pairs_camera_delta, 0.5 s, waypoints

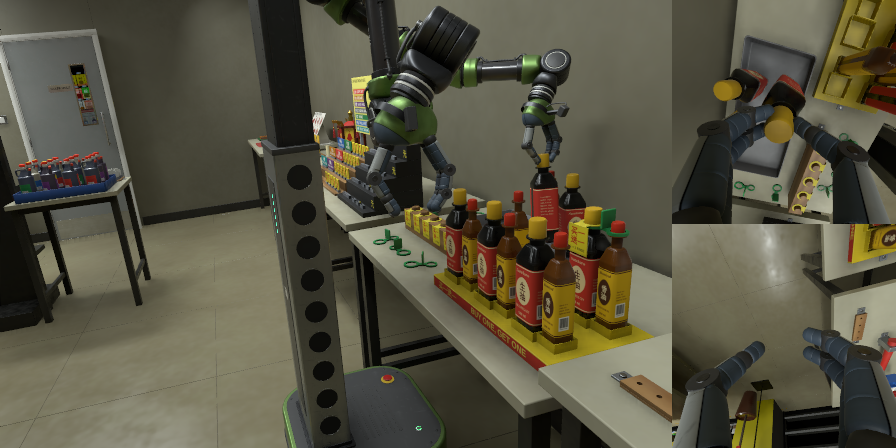R 114 -29 677, 13 99 8, 99 -13 6, 42, tips 0 -30 145, 12 29 147, -12 29 146. L 546 -175 1233, 17 97 18, -91 22 -35, 20, tips 0 16 144, 12 -19 146, -12 -22 147. Base. Camera 536, -10 -95 -29

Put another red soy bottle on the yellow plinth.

R: position x=-1 y=+0 z=+0 grip=+1 thumb thumb_x=+0 thumb_y=+1 thumb_z=+0 index index_x=+0 index_y=+0 index_z=+0 middle middle_x=+0 middle_y=+0 middle_z=+0 | L: position x=+3 y=+13 z=-47 rotation rx=+7.5 ry=+48.1 rz=+0.8 grip=-15 thumb thumb_x=+0 thumb_y=-30 thumb_z=-17 index index_x=+0 index_y=+28 index_z=-13 middle middle_x=+0 middle_y=+32 middle_z=-15 | base forward=+0 left=+0 turn_left=+0.0
